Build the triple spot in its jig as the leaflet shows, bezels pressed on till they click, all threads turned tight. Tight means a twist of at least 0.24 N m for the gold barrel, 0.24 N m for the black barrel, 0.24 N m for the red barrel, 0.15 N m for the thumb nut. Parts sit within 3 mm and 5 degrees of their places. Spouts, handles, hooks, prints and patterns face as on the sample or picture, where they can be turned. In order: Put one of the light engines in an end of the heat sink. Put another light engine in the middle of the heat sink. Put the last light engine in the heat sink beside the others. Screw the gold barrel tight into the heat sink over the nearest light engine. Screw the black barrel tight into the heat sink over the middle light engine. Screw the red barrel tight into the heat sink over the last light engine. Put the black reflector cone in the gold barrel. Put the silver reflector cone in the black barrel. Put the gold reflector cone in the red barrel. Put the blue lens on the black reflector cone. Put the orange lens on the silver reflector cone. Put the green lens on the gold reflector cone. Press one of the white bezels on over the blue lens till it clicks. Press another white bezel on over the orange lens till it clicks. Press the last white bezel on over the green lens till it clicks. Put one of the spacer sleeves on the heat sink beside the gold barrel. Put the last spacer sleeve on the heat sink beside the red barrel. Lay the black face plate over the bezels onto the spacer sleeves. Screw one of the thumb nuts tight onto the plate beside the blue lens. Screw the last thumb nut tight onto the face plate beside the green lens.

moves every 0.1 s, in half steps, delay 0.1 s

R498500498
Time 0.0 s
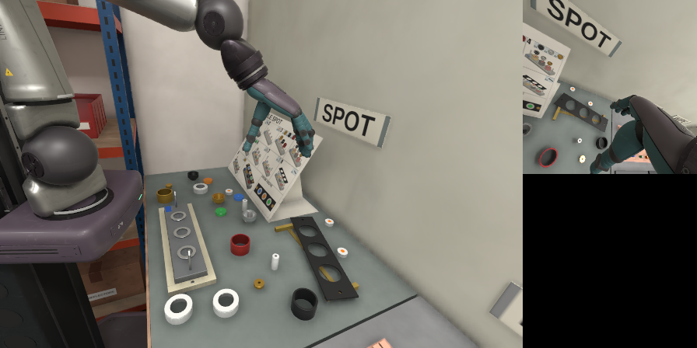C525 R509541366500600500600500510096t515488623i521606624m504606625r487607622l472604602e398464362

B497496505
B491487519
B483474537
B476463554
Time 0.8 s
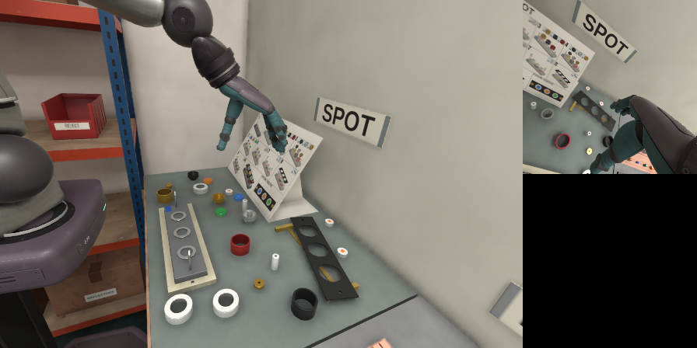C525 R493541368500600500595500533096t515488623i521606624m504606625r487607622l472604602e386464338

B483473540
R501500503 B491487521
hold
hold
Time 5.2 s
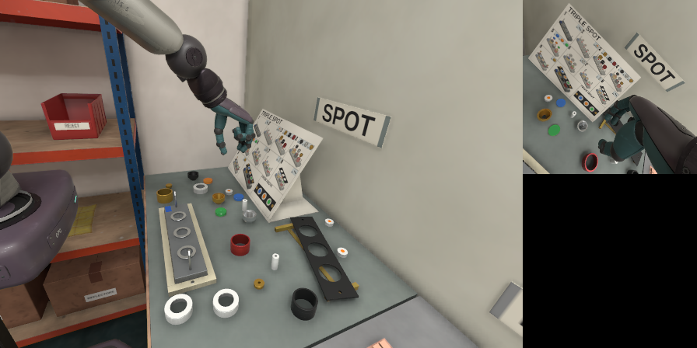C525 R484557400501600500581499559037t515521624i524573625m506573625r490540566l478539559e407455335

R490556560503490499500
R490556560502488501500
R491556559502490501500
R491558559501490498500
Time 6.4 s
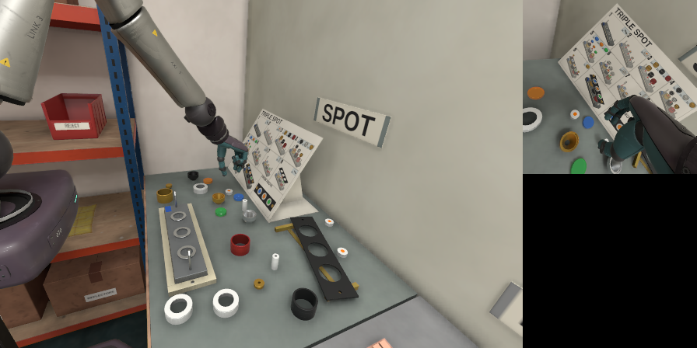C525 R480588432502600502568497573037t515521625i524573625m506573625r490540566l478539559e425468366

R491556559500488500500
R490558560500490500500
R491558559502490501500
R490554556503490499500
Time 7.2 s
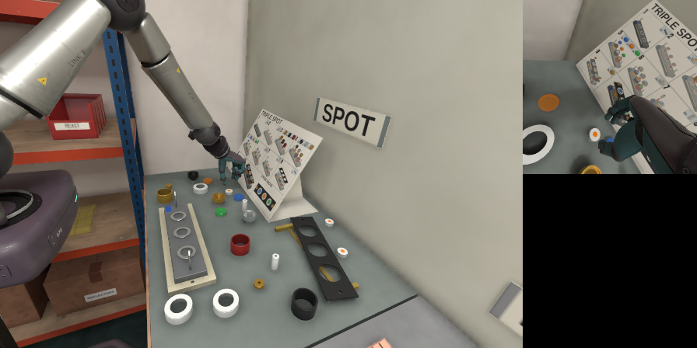C525 R478604449502600502560497580037t515521625i524573625m506573625r490540566l478539559e430482383

R498500499
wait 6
R500496496
hold
hold
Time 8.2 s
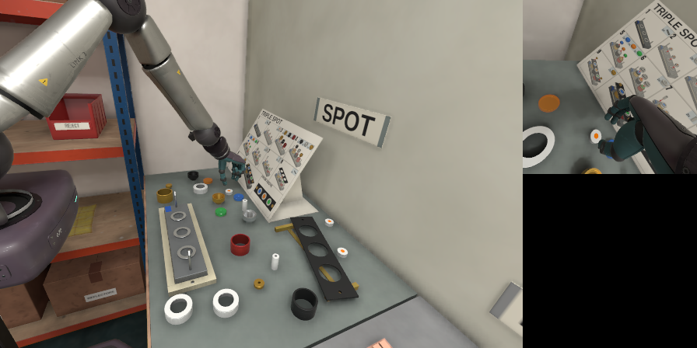C525 R478604450502600502560497580037t515521625i524573625m506573625r490540566l478539559e430482383

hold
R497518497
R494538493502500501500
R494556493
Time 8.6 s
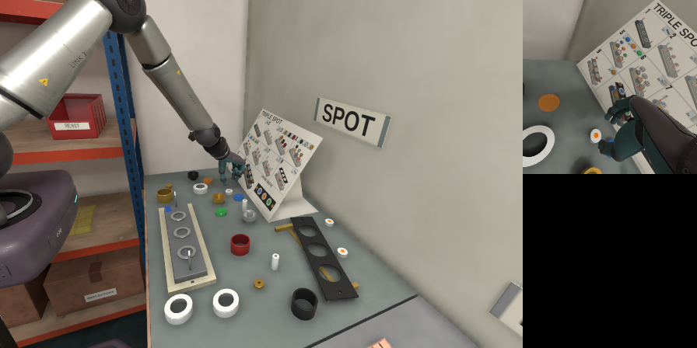C525 R477607449502600503559497580037t515521624i524573625m506573625r490540566l478539559e430484384

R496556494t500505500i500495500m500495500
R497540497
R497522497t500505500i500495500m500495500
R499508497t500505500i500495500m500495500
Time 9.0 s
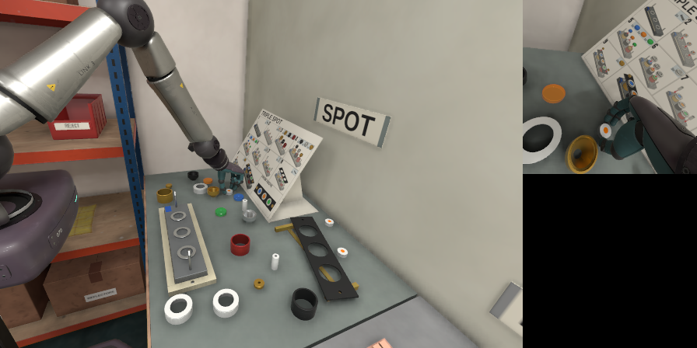C525 R477615449502600503559496580028t515526625i524568625m506568625r490540566l478539559e431489388

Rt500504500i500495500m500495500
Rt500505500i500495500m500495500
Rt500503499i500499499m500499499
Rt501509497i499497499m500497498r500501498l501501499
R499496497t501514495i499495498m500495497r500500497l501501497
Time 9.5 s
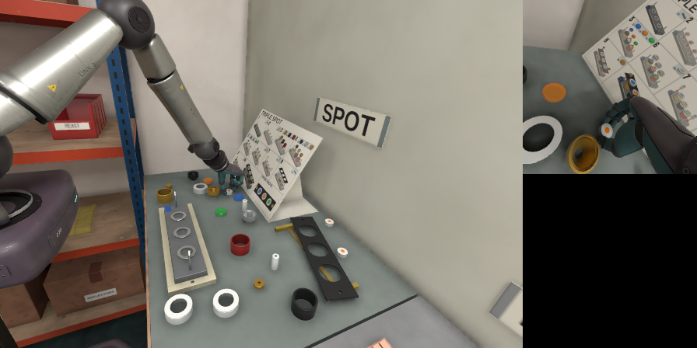C525 R477615449502600503560496580022t515528625i524565625m506565625r490540566l478539559e431489389

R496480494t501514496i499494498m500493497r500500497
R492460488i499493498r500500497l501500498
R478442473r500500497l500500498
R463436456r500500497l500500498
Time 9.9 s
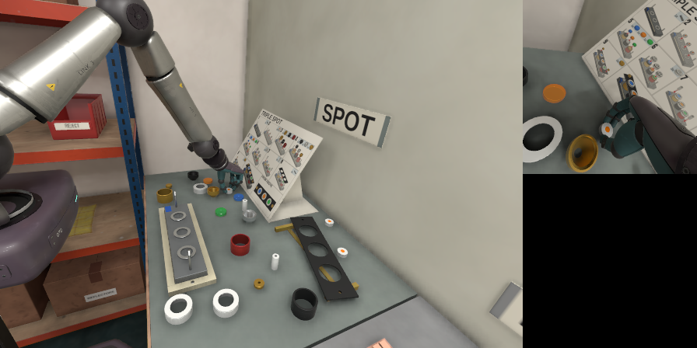C525 R476612448502600503560496580020t515529624i524565625m506565625r490540562l479540556e430485386

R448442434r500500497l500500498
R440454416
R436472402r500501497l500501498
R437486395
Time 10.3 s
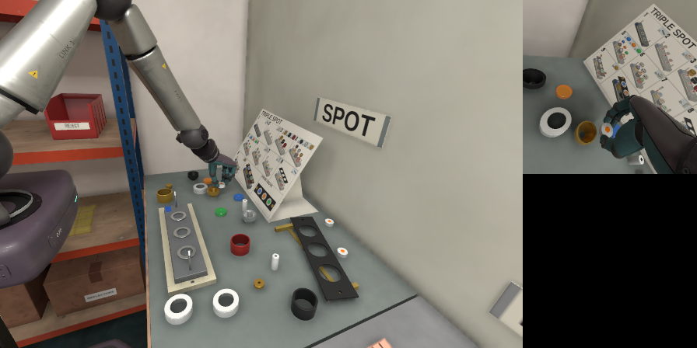C525 R468602437502600503559496580020t515529624i524565625m506565625r490540559l479540554e422474378

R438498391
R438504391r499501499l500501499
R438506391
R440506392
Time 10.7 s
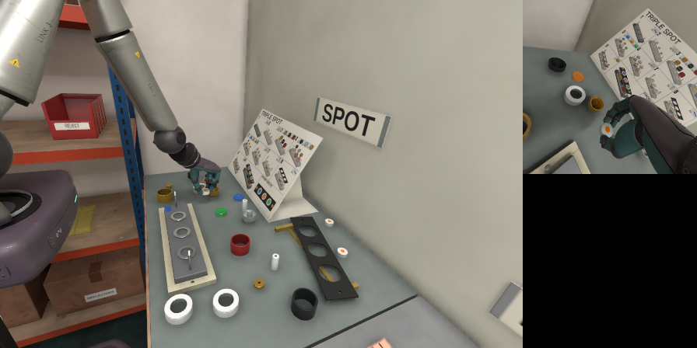C525 R457602419502600503559496580020t515529624i524565625m506565625r490541557l478541552e417469373

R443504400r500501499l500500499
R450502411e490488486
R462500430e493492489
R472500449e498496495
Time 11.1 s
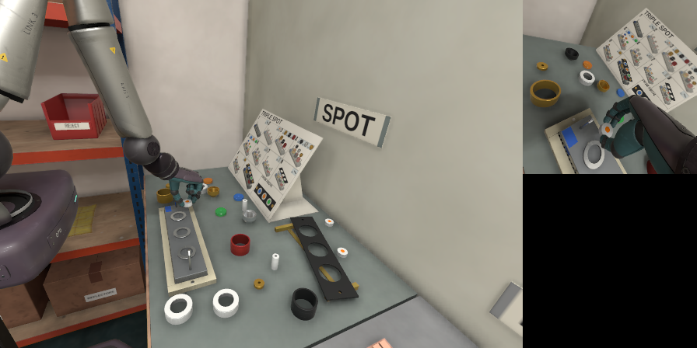C525 R448603402502600503560496580020t515529624i524565625m506565625r490542556l478542551e415466370

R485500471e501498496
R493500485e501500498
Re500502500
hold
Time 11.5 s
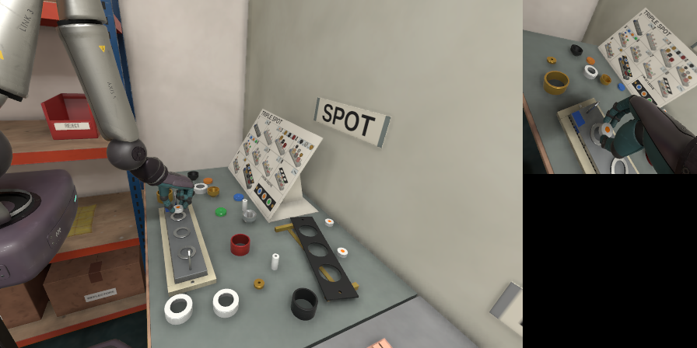C525 R445603398502600503560496580020t515529624i524565625m506565625r490542556l478542551e415466370

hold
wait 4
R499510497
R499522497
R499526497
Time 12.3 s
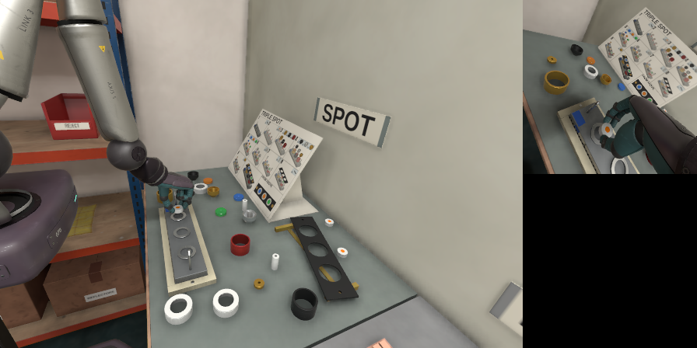C525 R445604398502600503560496580020t515529624i524565625m506565625r490542556l478542551e416467372

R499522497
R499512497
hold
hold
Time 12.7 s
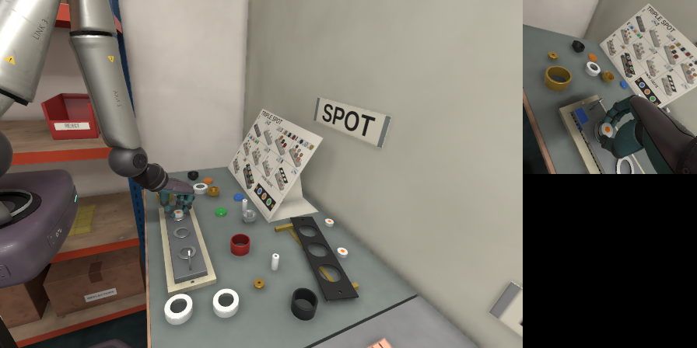C525 R445607398502600503559496580020t515529624i524565625m506565625r490542556l478542551e418470375

hold
R499498497t500510498i499495499m500495499r500501500
R499496497t500503500i500498500m500498500
R499494497t500499500i500501500m500501500r500499500
R501490496t500497500i500503500m500503500r500499500
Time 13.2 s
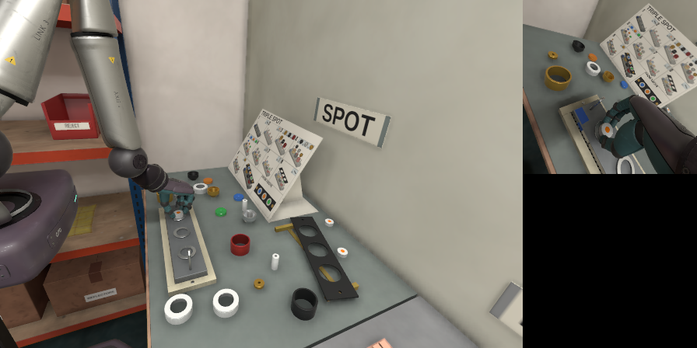C525 R445607398502600503560496580022t515528624i524565625m506565625r490543556l478542551e418470375

R515484495t500496500i500505500m500505500
R533478493502498501500t500494500i500506500m500506500r500499504l501499504
R566478488t500496500i500504500l500499503
R598484483t500497500r500499507l501498506
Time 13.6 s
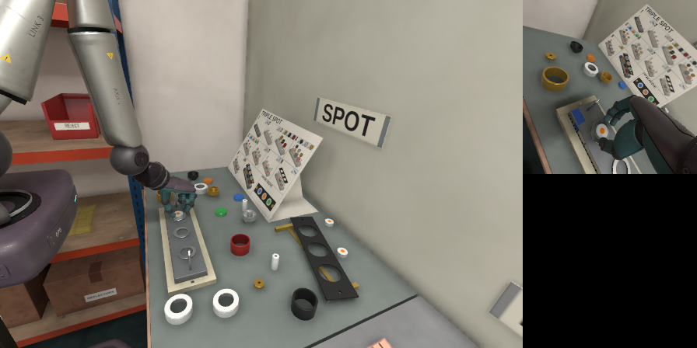C525 R448605397502600503559496581033t515523624i524571625m506571625r490541558l478541553e420467370

R622490477500498500500i500501500l500499503
R631494476500496500500r500500504l500500503e569514453
R633496475501494498500r500500502l500500502
R633498475501494498500r500500502
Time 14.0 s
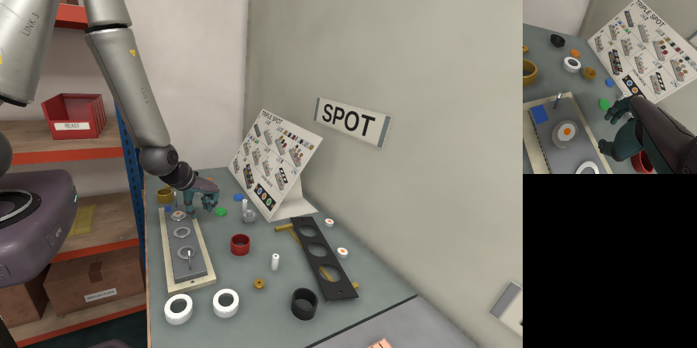C525 R466603394501600504558496581036t515521624i524572625m506572625r490540564l478540557e428468363

R632500472
R632500472500496500500l501500501
R629498474500494500500
R630498472500492500500
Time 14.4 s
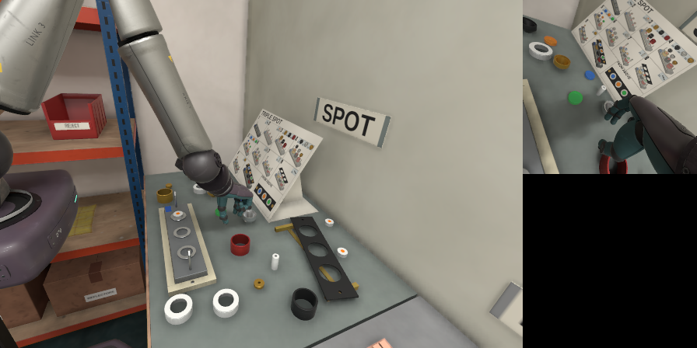C525 R489603391502600504556496583036t515521624i524572625m506572625r490540566l478539559e440473356

R630498472501492498500e553546494
R630498472501494498500
R629498474499494497500
R629498474498494499500
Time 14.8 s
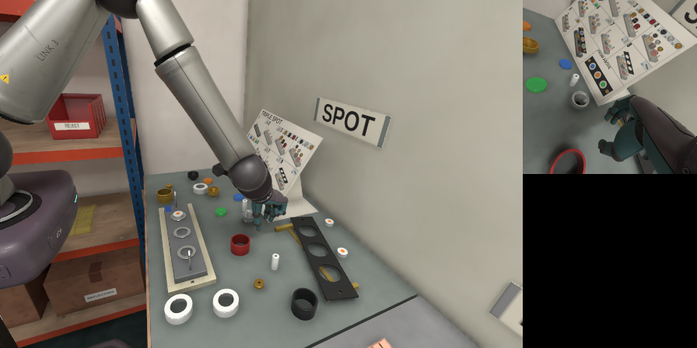C525 R514603386501600504552496585036t515521624i524572625m506572625r490540566l479539559e452482353

R630500472500492500500
R630500472500492500500
R630500472501494498500
R629498474501494498500
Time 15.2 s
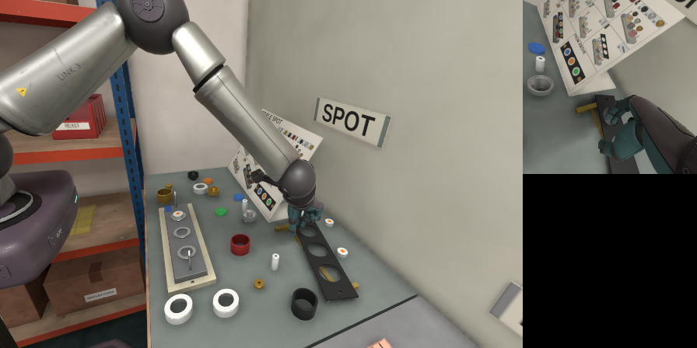C525 R537603381501600503548497588036t515521624i524572625m506572625r490540566l479539559e462496354

R623500473501494498500
R612500475501494498500
R588500482
R562498489501498498500
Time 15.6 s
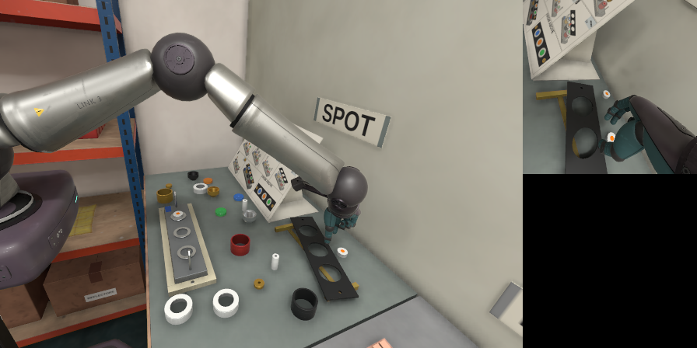C525 R557604377501600504545497589036t515521624i524572625m506572625r490540566l479539559e471513351

R533496493
R514496497
hold
hold
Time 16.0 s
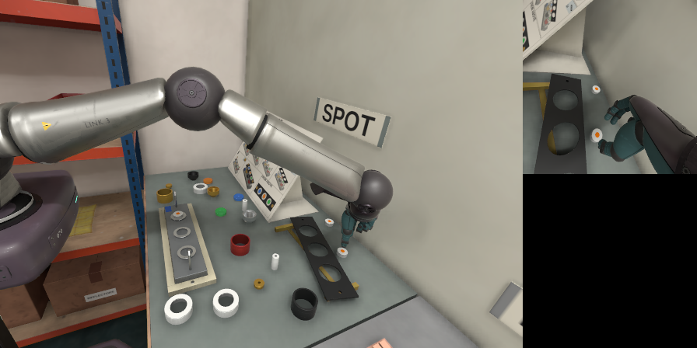C525 R564604376501600504544496590036t515521624i524572625m506572625r490540566l479539559e473518349

hold
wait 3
R498520499
R500542500
R500560500
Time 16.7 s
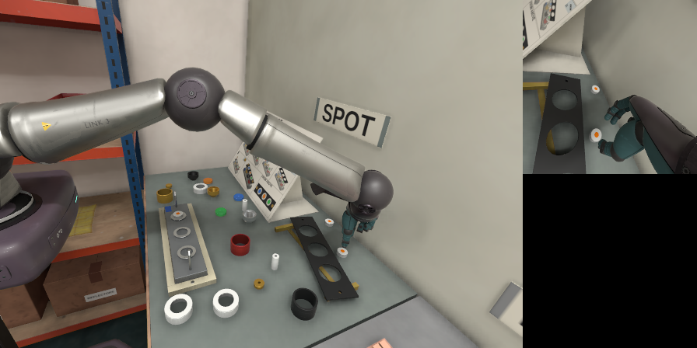C525 R564605376501600504544496590036t515521624i524572625m506572625r490540566l479539559e473520349

R500560500t500505500i500495500m500495500
R498544499
Rt500505500i500495500m500495500
R497508501t500504500i500495500m500495500
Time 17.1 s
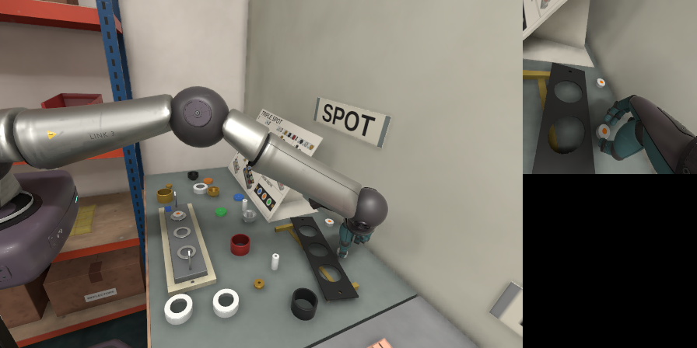C525 R564615376501600504544496590028t515525624i524568625m506568625r490540566l479539559e475526349

R497500501t500504500i500495500m500495500
Rt500501500i500495500m500495500
Rt500503499i499499499m500499499
Rt501509498i499497499m500497499r500500498l500500499
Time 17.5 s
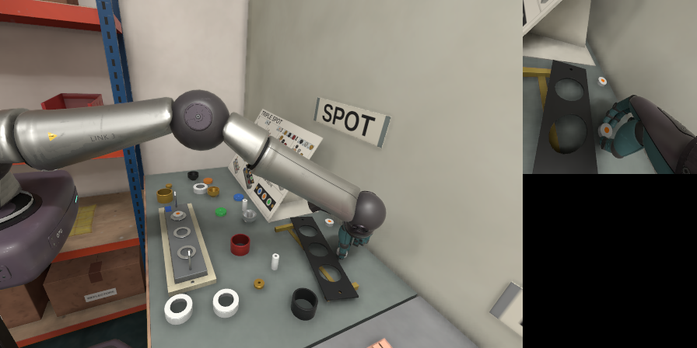C525 R564615376501600504544496590023t515526625i524564626m506563626r490540566l479539559e475526349

Rt501515496i499495498m500496497r500500497l500500497
Rt501515496i499493498m500494497r500500497
Ri499492498m500493497r500500497l501500497
Rr500500497
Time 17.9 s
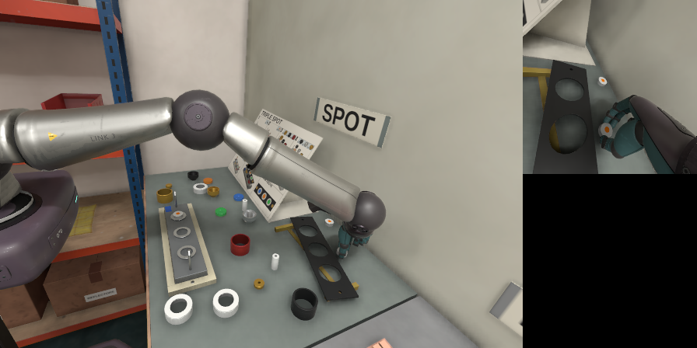C525 R564615376501600504544496590020t515529624i524564625m506564625r490540563l479539556e475526349

Rt502514496r500500497l501501498
Rr500500497l500500498
hold
Rr500501497l500500498
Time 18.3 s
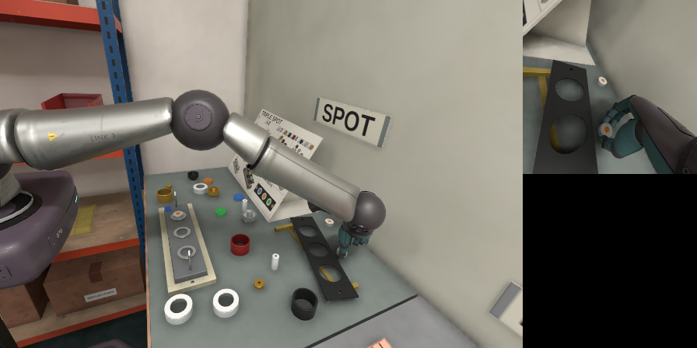C525 R564615376501600504544496590020t515529624i524564625m507564625r490540559l479540553e475526349

hold
R494490500
R487474500r499501499l500501499e492468499
R468456501
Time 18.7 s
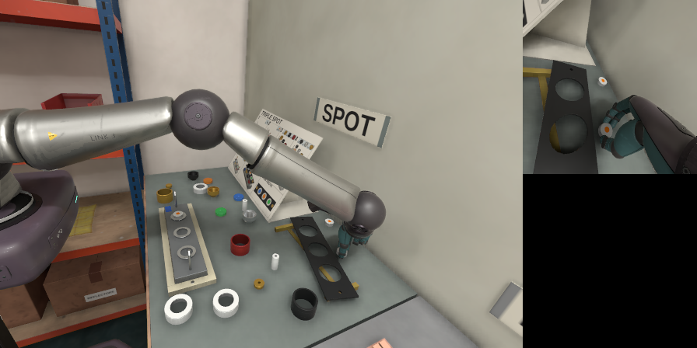C525 R563614376501600504544496590020t515529624i524564625m507564625r490541557l479540552e474524349

R439446503500502500500
R411448503500506500500r500501499l500501499
R387458505500506500500
R377470503500506500500
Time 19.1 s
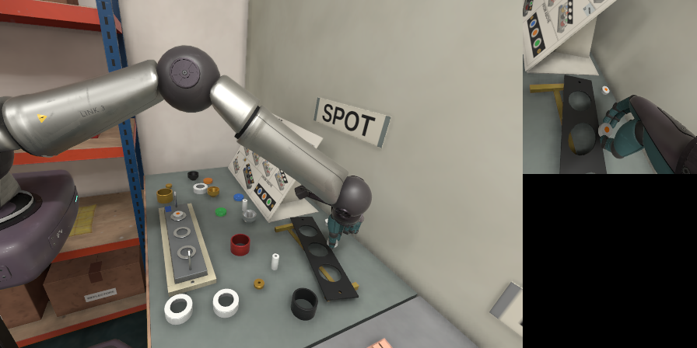C525 R551606377502600504547496588020t515529624i524564625m507564625r490542556l478542551e468505352

R371480503499506502500
R368486504499506502500e443406494
R366490503499506502500
R366494503499506502500
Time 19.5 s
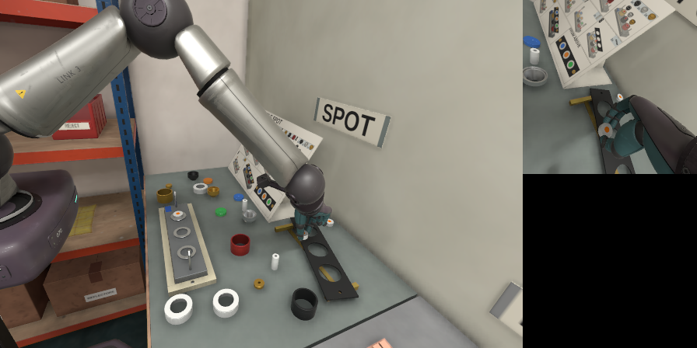C525 R529603377502600504550496587020t515529624i524564625m507564625r490542556l478542551e457488351

R367496502
R369500502499504502500
R369500502500504500500
R369500502500506500500
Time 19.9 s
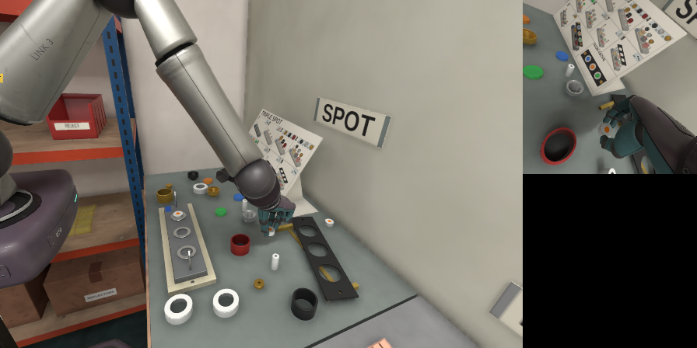C525 R507602378502600504552496585020t515529624i524564625m507564625r490542556l478542551e448477349

R369500502
R369500502499504502500
R369502502499504502500
R369502502501506503500
